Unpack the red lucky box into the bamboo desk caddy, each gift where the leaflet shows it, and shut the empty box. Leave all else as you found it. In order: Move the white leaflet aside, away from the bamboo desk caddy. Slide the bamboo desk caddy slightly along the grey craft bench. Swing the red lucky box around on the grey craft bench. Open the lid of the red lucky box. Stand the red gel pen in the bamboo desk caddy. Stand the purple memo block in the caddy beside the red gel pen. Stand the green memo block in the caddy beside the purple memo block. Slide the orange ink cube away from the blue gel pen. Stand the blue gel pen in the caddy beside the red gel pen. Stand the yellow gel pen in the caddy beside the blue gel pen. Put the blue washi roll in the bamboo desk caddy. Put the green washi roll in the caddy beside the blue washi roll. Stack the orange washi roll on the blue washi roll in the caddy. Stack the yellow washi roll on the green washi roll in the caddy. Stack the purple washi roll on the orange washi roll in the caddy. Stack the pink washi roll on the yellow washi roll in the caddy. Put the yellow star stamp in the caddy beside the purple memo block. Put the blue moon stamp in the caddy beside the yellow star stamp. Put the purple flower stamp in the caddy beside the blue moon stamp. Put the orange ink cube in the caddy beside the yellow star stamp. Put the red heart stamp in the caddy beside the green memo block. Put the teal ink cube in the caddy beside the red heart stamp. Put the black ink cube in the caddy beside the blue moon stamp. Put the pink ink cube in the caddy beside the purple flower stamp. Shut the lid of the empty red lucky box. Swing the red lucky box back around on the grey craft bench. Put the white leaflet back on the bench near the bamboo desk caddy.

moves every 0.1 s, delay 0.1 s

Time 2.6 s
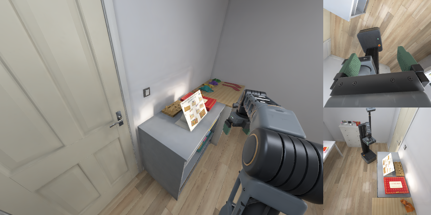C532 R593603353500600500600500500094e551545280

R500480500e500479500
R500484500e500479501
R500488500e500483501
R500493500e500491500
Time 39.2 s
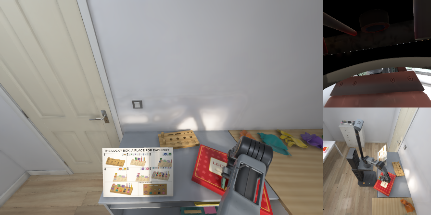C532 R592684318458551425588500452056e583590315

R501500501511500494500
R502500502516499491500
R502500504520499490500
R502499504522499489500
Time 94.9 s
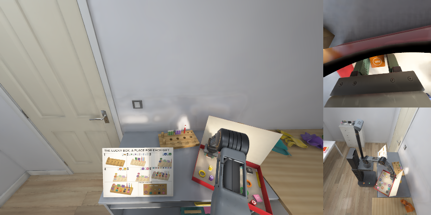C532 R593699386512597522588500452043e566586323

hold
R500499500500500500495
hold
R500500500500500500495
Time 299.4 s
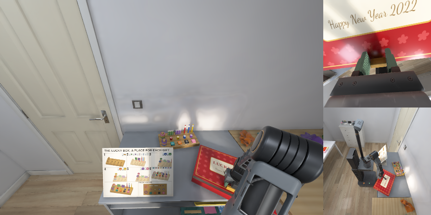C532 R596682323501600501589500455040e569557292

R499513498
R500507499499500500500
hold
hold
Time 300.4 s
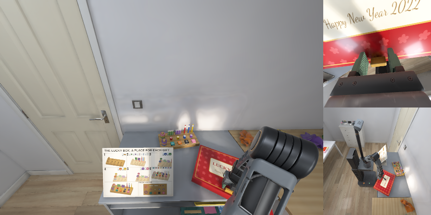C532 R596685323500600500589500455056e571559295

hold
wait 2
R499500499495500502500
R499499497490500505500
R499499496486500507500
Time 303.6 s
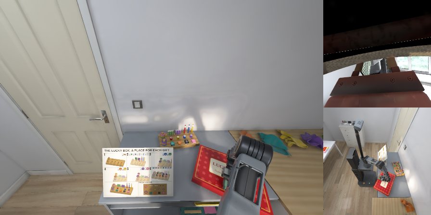C532 R592683316462550422590500456039e582589315

R511500495500489500500
R512500495500487500500
R514500496500486500500
R517500496500485500500
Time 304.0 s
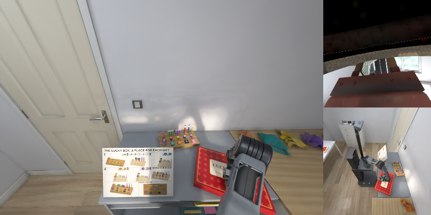C532 R597683314472550418595500468039e582589315

R518500498500484500500
R518500499500483500500
R519500501500483500500
R519500502500484500500
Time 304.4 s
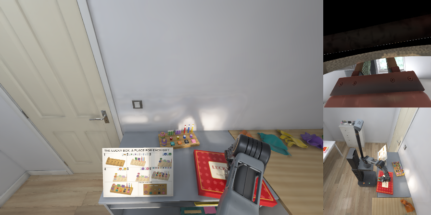C532 R604683313491550414600500490039e580588316

R519500504500484500500
R519500506500484500500
R519500508500484500500
R519500510500484500500
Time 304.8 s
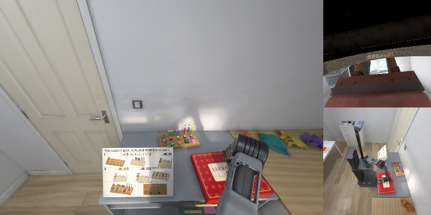C532 R612683315511550414599500513039e579588317

R519500512500484500500
R519500513500484500500
R519500515500484500500
R519500516500484500500
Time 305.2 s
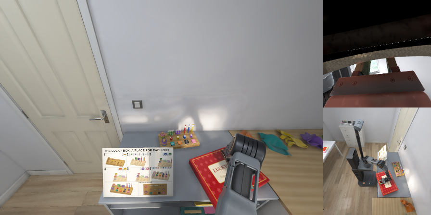C532 R621683320531550419593500536039e578589318

R518500518500484500500
R518500520500484500500
R518500522500484500500
R519500524500484500500
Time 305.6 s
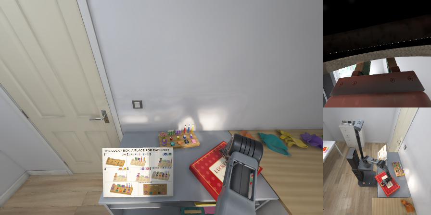C532 R629683327549550428583500556039e577590319

R518500526500484500500
R517500527500483500500
R517500529500483500500
R517500530500484500500
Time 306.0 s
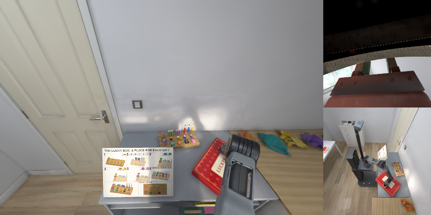C532 R637683340566550444565500576039e577593321

R516500532500484500500
R515500532500484500500
R514500533500485500500
R514500533500485500500
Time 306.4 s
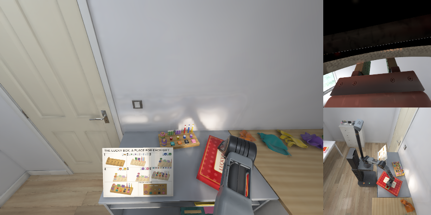C532 R644683353577550460546500589039e577597323

R513500533500486500500
R512500533500486500500
R512500533500486500500
R511500533500487500500
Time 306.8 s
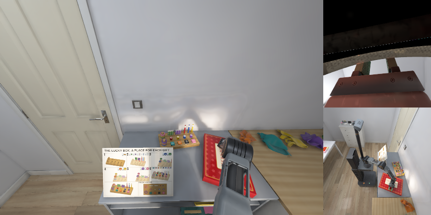C532 R649683366583550474530500595039e577601324

R510500531500488500500
R509500529500489500500
R508500527500490500500
R507499525500491500500
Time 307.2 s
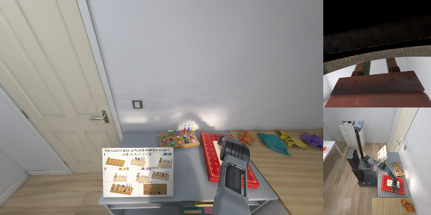C532 R654683379586550489513500599039e577608325

R506499522500492500500
R505500520500493500500
R504500518500493500500
R504500517500494500500
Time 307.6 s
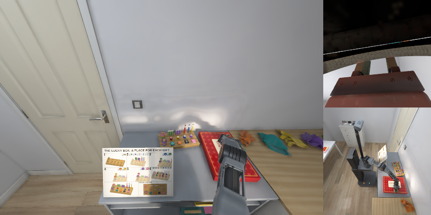C532 R656683390586550500500500600040e578616326

R504500515500495500500
R503499512500496499500
R501499507500497499500
hold
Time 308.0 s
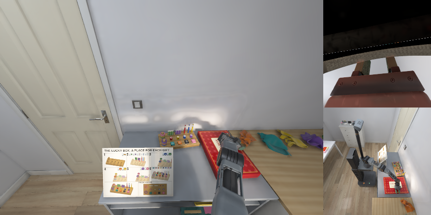C532 R658683395586550505494500600040e577621326

hold
R500500501500499500516
hold
R501500500
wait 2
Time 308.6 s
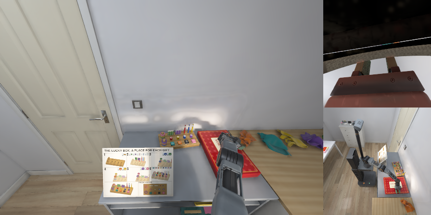C532 R658683396586550506493500600043e578622326

R500500500
hold
hold
R492491499500502501500
R482483498500504502500
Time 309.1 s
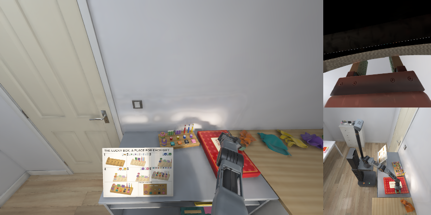C532 R658683396586550506493500600056e578621326

R468476497499507503500
R457476494498510505500
R447477493497512507500
R442480491496513508480
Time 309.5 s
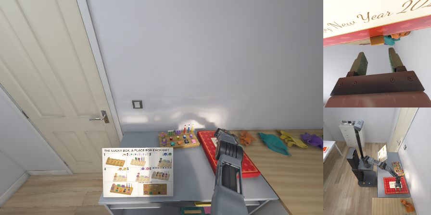C532 R645674395584554498502501600056e572607328

R440482491495513509500
R440484490495512509500
R439485490495511510500
R438485490495510510500
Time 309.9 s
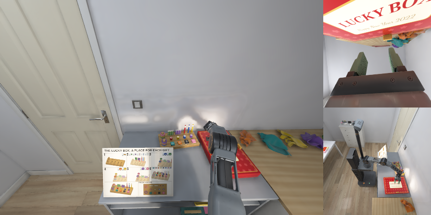C532 R620666391575563480519508598056e561595329

R438485491495509510500
R439485491496508510500
R439485491496507509500
R439485491496506509500
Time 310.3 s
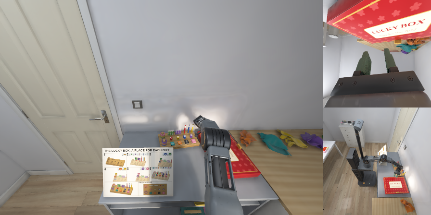C532 R591659386561571466530519594036e548585327

R438485493497505510500
R438485494497504510500
R438485493497503510500
R438486493498503510500
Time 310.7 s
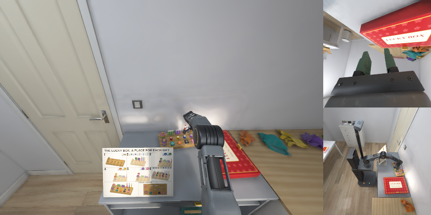C532 R565652383549577459532527591036e539579325

R438486494498502510500
R438486494498501511500
R438486493498501511500
R438486492499500511500
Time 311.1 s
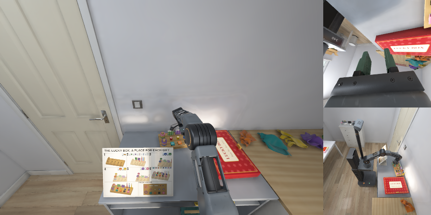C532 R539646380537582456530534589036e530576322

R438486492499499511500
R438486491499499511500
R438486488498499511500
R439486486498498512500
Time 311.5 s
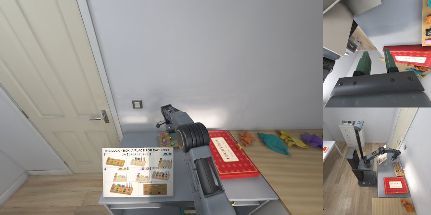C532 R516640377526586456524539589036e523574320

R440486484498497512500
R440486483498497512500
R440486480498497511500
R442487477497496511500
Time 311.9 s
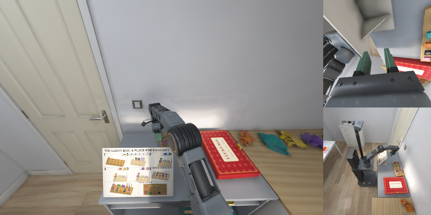C532 R490634370514588454514544589036e515573316

R447490475497496511500
R453494476497497510500
R467500480498498507500
R480504485498499505500
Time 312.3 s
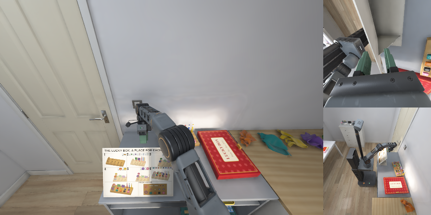C532 R468630359504587451502549587036e508572312

R491504492
R497502497
hold
hold
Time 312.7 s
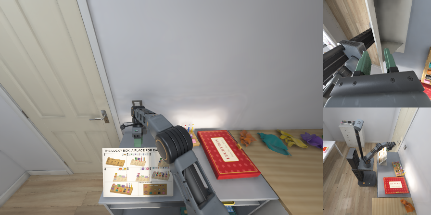C532 R462632355501586450499550586036e506571310

R500508496500499500493
R500516492
R500520490
R500519491
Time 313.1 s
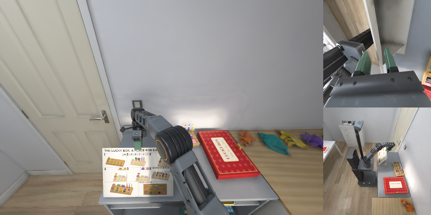C532 R462637352501586450498550586031e506571309

R501516492501500500493
R501511494
R500505496500500500494
R500502499
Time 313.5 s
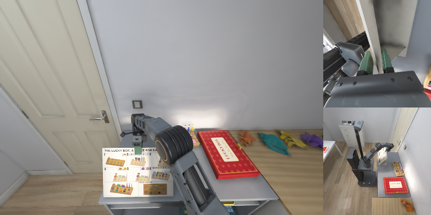C532 R462642350501587450498550587020e506570308

hold
R500500500500500500493
hold
R500500500500500500496
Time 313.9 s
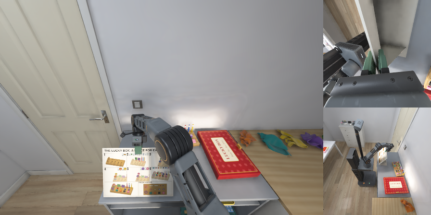C532 R462642350501587450498550587011e506570308

hold
R501499500500500500497
hold
R500500500
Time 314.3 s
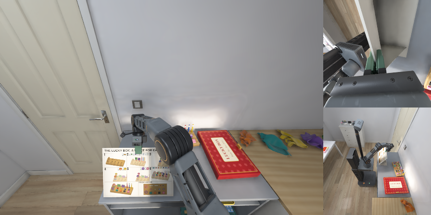C532 R462642350501586450499550586003e506570308

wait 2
R500496501500500500504
R500492502
R500490503
R500491502
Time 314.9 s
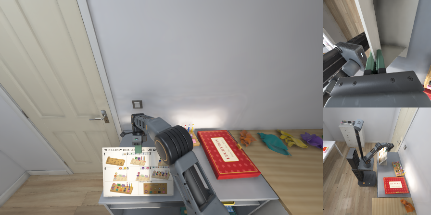C532 R462640350501587450499550587003e506570308

R500494501
hold
hold
hold
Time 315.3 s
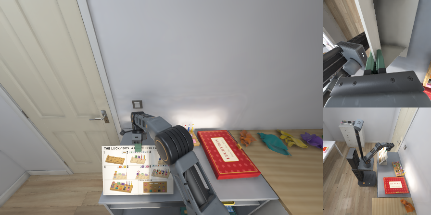C532 R462639351501587450499550587003e506569308

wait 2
R512498504
R524497509
R536496514
R542497516
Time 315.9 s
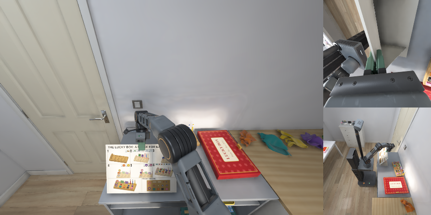C532 R471638354501587450498550587003e510568309

R546497517
R547497517
R548498517
R547499517
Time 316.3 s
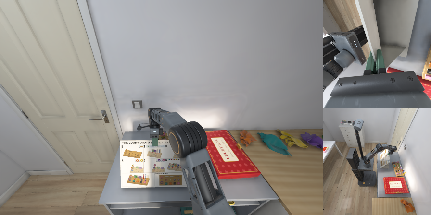C532 R488637361501587450498550587003e517566311

R547499517
R547500517
R547502517
R545504516
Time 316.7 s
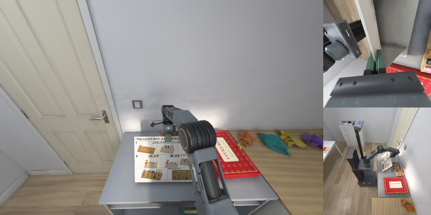C532 R511638369501587450498550587003e527568315

R539505514
R532507512
R520508508
R511509504500500500519
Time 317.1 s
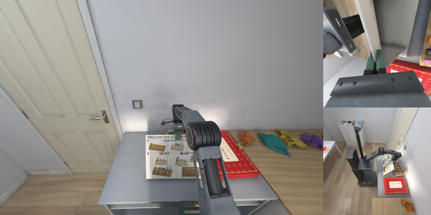C532 R524640374501587450498550587003e532571318

R504506501
hold
hold
hold
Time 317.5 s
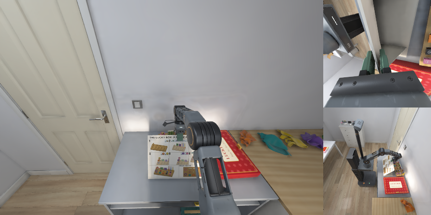C532 R526642375501587450499550587021e533572320

hold
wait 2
R500492504500500500540
R500483509500500500540
R500476510500500500540
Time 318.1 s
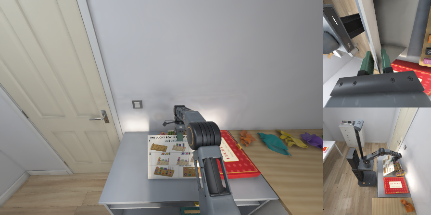C532 R526640376501587450498550587022e533573320

R501470507500500500540
R501465497500500500540
R501464486500500500540
R501466477500500500540
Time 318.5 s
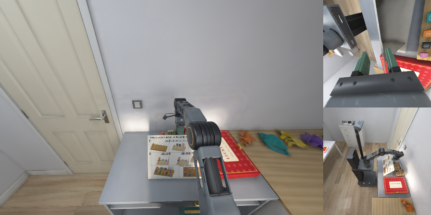C532 R526629377501587450498550587046e534571319

R502469472500500500539
R503473470
R503477470
R502483476
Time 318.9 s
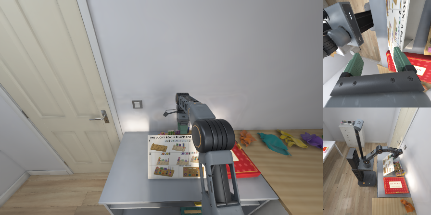C532 R527615366501587451498549587082e535560308

R501488483
R501494491
hold
hold
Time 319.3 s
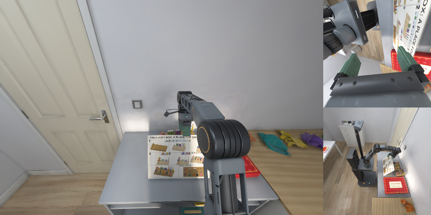C532 R528610359501587450498550587094e535554300

hold
hold
hold
hold
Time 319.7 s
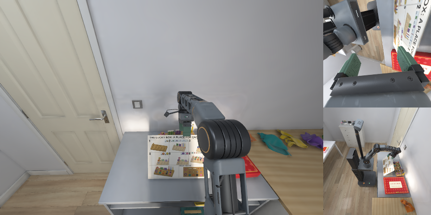C532 R528610359501587450498550587094e535554300

hold
hold
hold
hold
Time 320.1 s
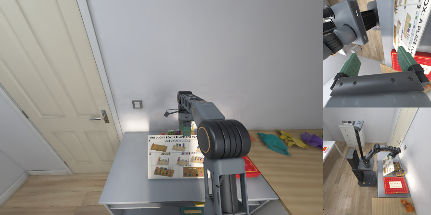C532 R528610359501587450498550587094e535554300

hold
hold
hold
hold
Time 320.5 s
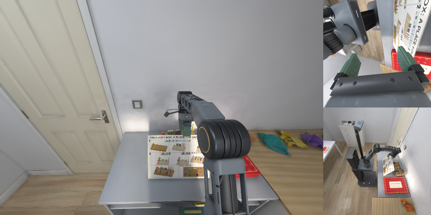C532 R528610359501587450498550587094e535554300

done
